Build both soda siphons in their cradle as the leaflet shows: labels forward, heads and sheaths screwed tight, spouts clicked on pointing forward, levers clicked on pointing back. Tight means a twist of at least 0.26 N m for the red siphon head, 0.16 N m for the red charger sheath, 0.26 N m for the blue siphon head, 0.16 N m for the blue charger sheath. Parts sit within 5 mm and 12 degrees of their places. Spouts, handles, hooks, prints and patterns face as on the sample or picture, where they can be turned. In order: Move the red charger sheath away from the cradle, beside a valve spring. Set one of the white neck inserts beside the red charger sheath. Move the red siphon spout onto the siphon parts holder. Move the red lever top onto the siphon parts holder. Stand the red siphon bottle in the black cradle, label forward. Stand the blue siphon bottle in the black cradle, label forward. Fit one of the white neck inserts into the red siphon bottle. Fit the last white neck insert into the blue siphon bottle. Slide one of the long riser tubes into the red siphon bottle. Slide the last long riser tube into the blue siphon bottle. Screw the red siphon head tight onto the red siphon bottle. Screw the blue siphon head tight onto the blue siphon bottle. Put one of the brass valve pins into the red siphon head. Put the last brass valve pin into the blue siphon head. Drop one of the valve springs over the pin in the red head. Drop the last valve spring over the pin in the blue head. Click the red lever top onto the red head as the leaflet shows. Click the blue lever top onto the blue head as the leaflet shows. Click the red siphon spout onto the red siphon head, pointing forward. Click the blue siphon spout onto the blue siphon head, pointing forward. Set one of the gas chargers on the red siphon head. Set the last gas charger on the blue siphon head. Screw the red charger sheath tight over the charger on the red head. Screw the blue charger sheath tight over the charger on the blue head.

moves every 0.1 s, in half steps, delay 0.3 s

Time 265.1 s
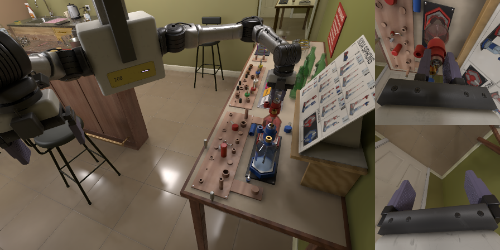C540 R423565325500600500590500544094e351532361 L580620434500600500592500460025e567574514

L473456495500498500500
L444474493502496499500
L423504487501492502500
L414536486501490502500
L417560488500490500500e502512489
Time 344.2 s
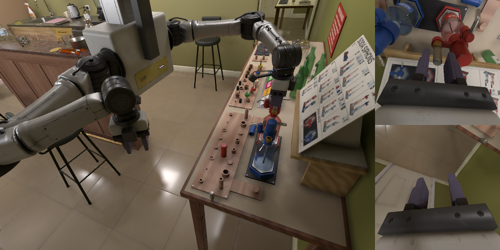C540 R452604358500600500598500517042e375572332 L573614419500600500541500591029e564565500

R575584502499502498500 L487488571
R575582502499502498500 L481508590
R575584502500504500500 L477518600e503506601
R575584502 L476520604e496504601
R575582501499502498500 L478520604e490506608
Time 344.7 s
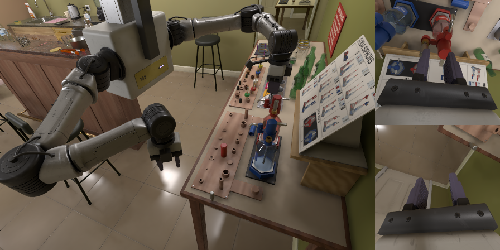C540 R475629358500600500599500515042e399588328 L570607433500600500541500591029e566561514

R575582501499502498500 L478520604
R575582501500504500500 L476520604
R571582502 L477518602
R556576501499502498500 L481516590
R536566500 L483514570
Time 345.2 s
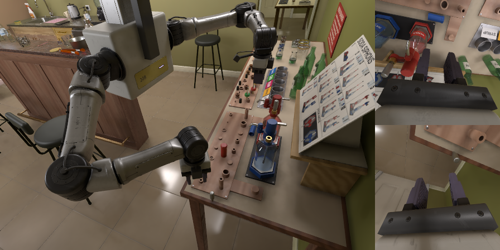C540 R495652359499600501599501512042e418601332 L564612461500600500541500591029e563563543

R518548498 L487510547
R508530497 L494506530
R501514497 L498502513
hold
hold
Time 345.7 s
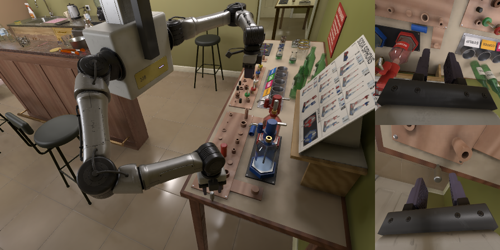C540 R504668359500600500599500511042e426609337 L560615478500600500541500591029e556566560

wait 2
R501506497
R501514497
R501522497
R499526498
R499524498
